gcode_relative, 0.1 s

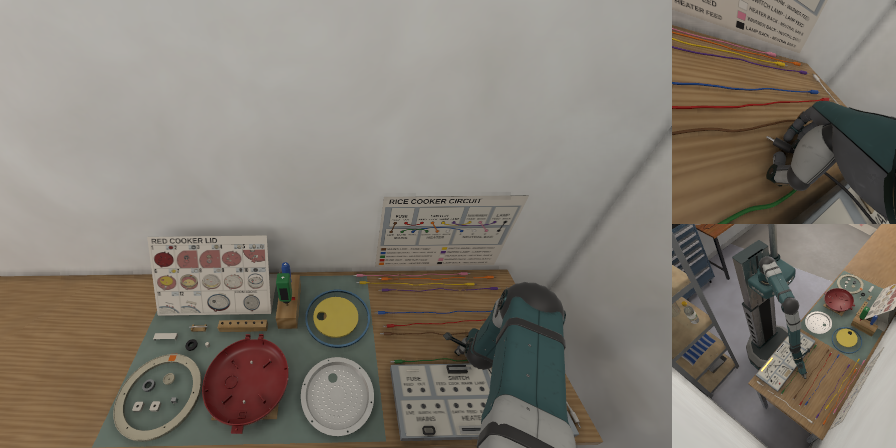R 589 -195 -2, 16 18 -97, 76 -65 0, 12, tips 18 28 107, 17 67 108, 6 43 74. Base. Camera 24 182 1026, 74 8 -66, 10 -99 0

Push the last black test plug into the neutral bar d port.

G91 G1 X0.0 Y0.0 Z0.0 A0.0 B0.0 C0.0 S5.3
